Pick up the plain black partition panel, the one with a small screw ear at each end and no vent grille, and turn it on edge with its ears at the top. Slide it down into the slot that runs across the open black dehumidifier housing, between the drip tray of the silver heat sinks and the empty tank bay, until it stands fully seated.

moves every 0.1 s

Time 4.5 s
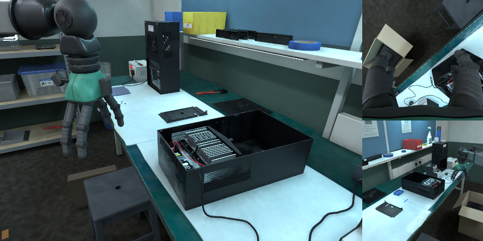C526 R450565369500600500531500595126t518426647i518574647m482574647r482426647e425503374

hold
R506500505500499499500
R515500514499497497500
R524500524499495495500
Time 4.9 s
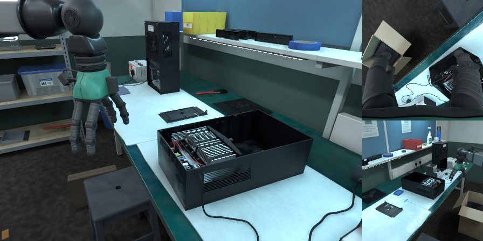C526 R453564371502600499529500596126t518426647i518574647m482574647r482426647e427503377

R530499532498494494500
R532499536498493494500
R532499537499493493500
R530498538499493493500
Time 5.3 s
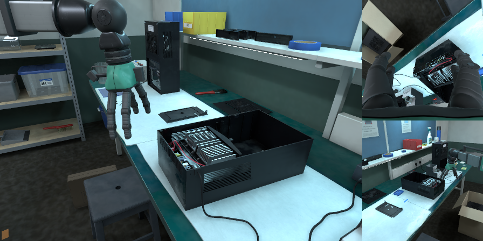C526 R469564389513599497518500598126t518426647i518574647m482574647r482426647e435503390

R529498539499493493500
R528498540500493493500
R526497541500493494500
R524497542500493494500
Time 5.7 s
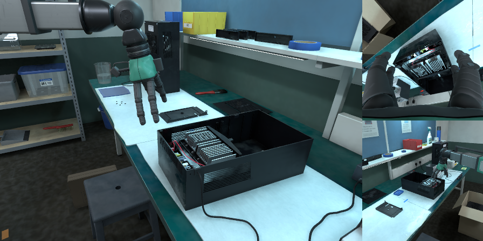C526 R480563404521598498508500600126t518426647i518574647m482574647r482426647e442503405

R523497543500493493500
R522497543500494493500
R521496544501494494500
R520496545501493494500
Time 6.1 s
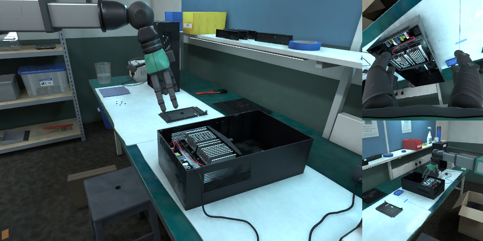C526 R491561426532595501497500600126t518426647i518574647m482574647r482426647e447503421

R518496545501493493500
R516496545501494493500
R515495545501494494500
R514495546501494495500
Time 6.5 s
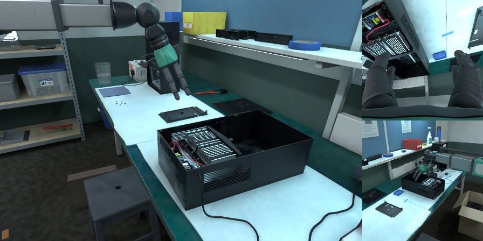C526 R499559447540591505488500599126t518426647i518574647m482574647r482426647e449503436

R513495547501494494500
R512495547501494494500
R510495547501494494500
R509495548502494494500
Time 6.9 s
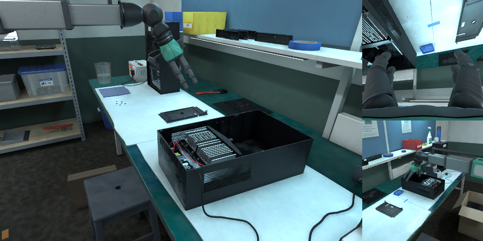C526 R504557468547588510479501598126t518426647i518574647m482574647r482426647e451503452

R507494548502494494500
R506494548502494495500
R505493548502494495500
R504493548502494495500
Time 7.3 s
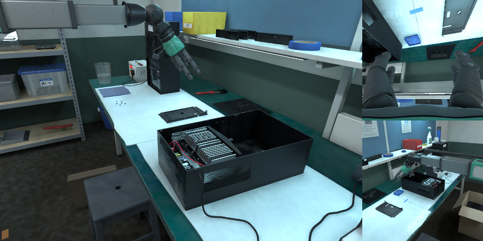C526 R507554490553583517470500595126t518426647i518574647m482574647r482426647e451503468

R503494548502494495500
R502494548502494495500
R500494548502494495500
R499493548502495495500
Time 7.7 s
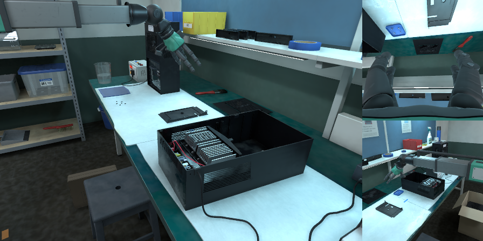C526 R508552509557579523463500593126t518426647i518574647m482574647r482426647e451503483

R498493548502495495500
R497494543502495496500
R497494535502496496500
R498496522502497498500
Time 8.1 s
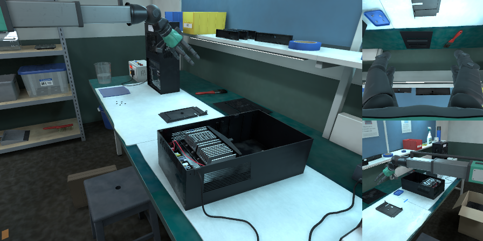C526 R507549529560574529456501590126t518426647i518574647m482574647r482426647e449503497

R499499509
hold
hold
hold
R500502500
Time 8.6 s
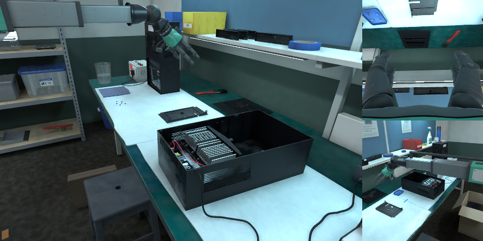C526 R507549530560574530455500589126t518426647i518574647m482574647r482426647e448503498

R500507500e499507500
R500512500e499513500
R500517500e499517500
R500521500e500520500
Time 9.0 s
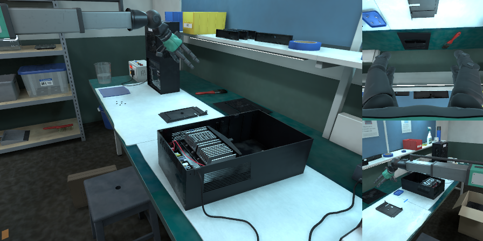C526 R506555530560574530455500589126t518426647i518574647m482574647r482426647e448508498

R500524500e501522501
R500527500e503522502
R500527500e502521501
R500526500e501521501
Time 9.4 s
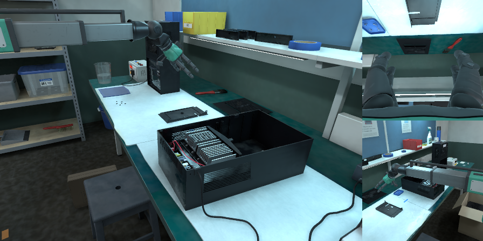C526 R506565530559575530455500589126t518426647i518574647m482574647r482426647e449518499

R500526500e501521501
R500525500e500521500
R500525500e500521500
R500525500e500521500
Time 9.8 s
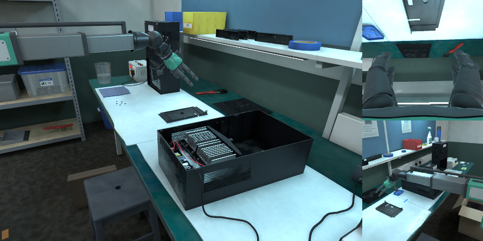C526 R506575530559575529455500589126t518426647i518574647m482574647r482426647e449528499

R500524500e500521500
R500524500e500521500
R500525500e500521500
R500526500e501521501
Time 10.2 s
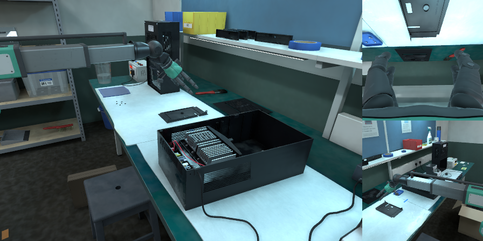C526 R506585530559575530455500589126t518426647i518574647m482574647r482426647e449538499

R500526500e501521501
R500524500e500521500
R500525500e500521500
R500525500e500521501
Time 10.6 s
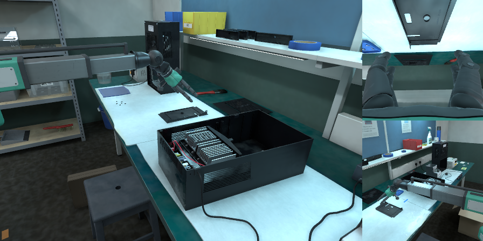C526 R506594530559575530455500589126t518426647i518574647m482574647r482426647e449548499

R500524500e500521500
R500525500e500521500
R500525500e501521501
R500525500e500521500
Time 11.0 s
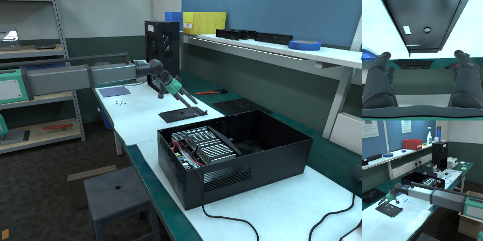C526 R506605530559575530455500589126t518426647i518574647m482574647r482426647e449558499

R500522500e499521500
R500518500e497521499
R500512500e498514499
R500505500e499506500
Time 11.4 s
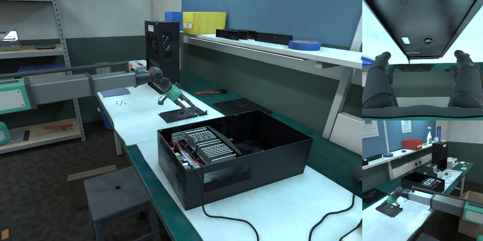C526 R507612530560574530455500589126t518426647i518574647m482574647r482426647e448566498

R500501500e500501500
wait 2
R498500497
R496500494
hold
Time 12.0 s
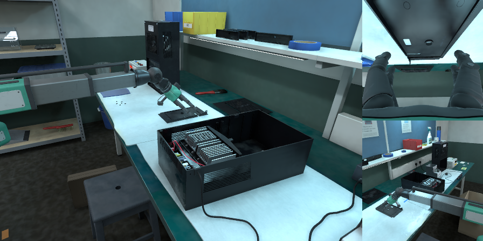C526 R506612529560574530455500589126t518426647i518574647m482574647r482426647e448567497

R499500499
hold
hold
R500503500
R500509500e500509500
